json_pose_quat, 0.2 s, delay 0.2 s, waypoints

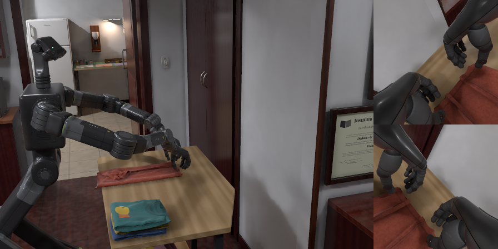R 599 -39 47, -4 10 -99, 92 38 0, 25, tips 15 27 124, 21 67 125, 4 66 125, -13 67 122, -28 69 109. L 595 84 46, -4 -10 -99, -94 34 0, 24, tips 15 -27 124, 21 -67 125, 4 -66 125, -13 -67 121, -28 -69 109. Base. Camera 206 -1824 834, 23 93 -30, 97 -25 -3
{"right": {"position": [0.599, -0.039, 0.047], "rotation": [0.044, -0.555, -0.830, -0.028], "gripper": 0.025, "thumb": [0.015, 0.027, 0.124], "index": [0.021, 0.067, 0.125], "middle": [0.004, 0.066, 0.125], "ring": [-0.013, 0.067, 0.122], "little": [-0.028, 0.069, 0.109]}, "left": {"position": [0.595, 0.084, 0.046], "rotation": [0.045, 0.575, -0.816, 0.031], "gripper": 0.024, "thumb": [0.015, -0.027, 0.124], "index": [0.021, -0.067, 0.125], "middle": [0.004, -0.066, 0.125], "ring": [-0.013, -0.067, 0.121], "little": [-0.028, -0.069, 0.109]}, "base": [0.000, 0.000, 0.000]}

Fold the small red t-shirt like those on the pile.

{"right": {"position": [0.601, -0.039, 0.030], "rotation": [0.043, -0.554, -0.831, -0.029], "thumb": [0.015, 0.026, 0.125], "middle": [0.004, 0.067, 0.125]}, "left": {"position": [0.596, 0.085, 0.028], "rotation": [0.045, 0.575, -0.817, 0.032], "middle": [0.004, -0.067, 0.124], "ring": [-0.013, -0.067, 0.122]}}
